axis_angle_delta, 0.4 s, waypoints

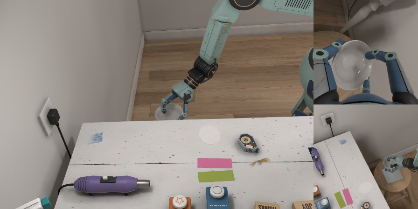R 441 -443 638, 77 -19 -61, 8 -92 39, 83, tips 0 -63 147, 6 3 137, -67 42 146. Camera 1051 315 1512, -46 -61 -65, -74 66 -9

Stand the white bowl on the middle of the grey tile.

position: -1.3 -0.4 -7.9; rotation: 0.00 -0.04 -1.00 0.8; gripper: 6.8; thumb: 0.1 2.6 0.0; index: 0.0 0.0 0.0; middle: 2.4 -3.3 0.5
